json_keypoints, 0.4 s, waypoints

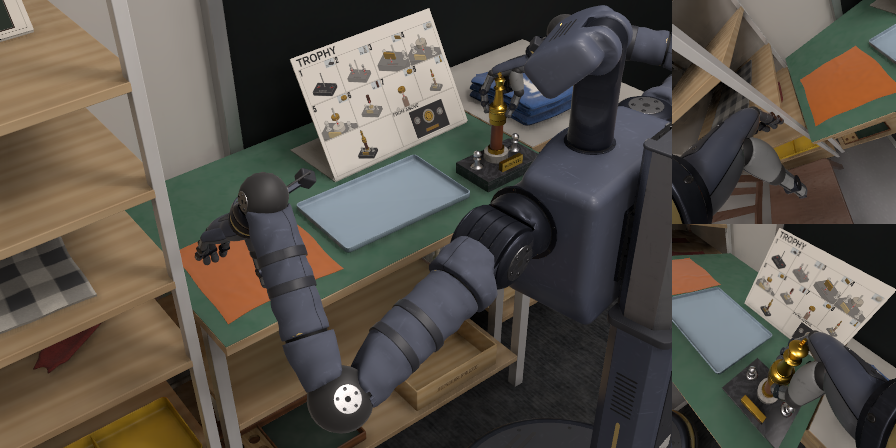R 469 -347 938, -5 33 -94, 98 18 1, 33, tips 14 23 124, 25 70 125, 7 70 126, -10 42 56, -22 42 51. L 407 454 1009, 0 0 -100, -100 0 0, 96, tips 15 12 123, 21 -106 124, 4 -106 125, -13 -107 122, -28 -104 102. Base. Camera -546 1112 1918, 59 -55 -59, -71 -70 -6
{"right": {"points": [474.6, -386.6, 1050.9, 443.3, -352.1, 937.2, 494.9, -342.6, 938.0], "thumb": [14.3, 22.5, 124.1], "index": [24.6, 69.6, 125.3], "middle": [6.6, 70.5, 125.6], "ring": [-10.2, 42.4, 56.2], "little": [-21.9, 41.6, 51.1]}, "left": {"points": [407.3, 454.1, 1128.9, 349.2, 454.0, 1009.0, 465.2, 454.0, 1008.9], "thumb": [15.0, 12.0, 123.1], "index": [21.1, -105.6, 124.2], "middle": [4.0, -106.2, 125.3], "ring": [-12.6, -106.9, 121.5], "little": [-28.2, -104.4, 102.2]}, "base": [0.0, 0.0, 0.000]}

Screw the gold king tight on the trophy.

{"right": {"points": [447.9, -381.2, 1050.0, 450.9, -338.7, 936.2, 484.2, -356.0, 936.8], "thumb": [17.9, 56.6, 111.4], "index": [21.8, 52.7, 120.2], "middle": [5.8, 51.8, 118.4], "ring": [-10.6, 42.6, 56.1], "little": [-21.3, 40.8, 51.3]}, "left": {"points": [407.2, 453.7, 1129.1, 349.2, 453.8, 1009.1, 465.2, 453.8, 1009.1]}, "base": [-0.1, 0.2, -0.001]}
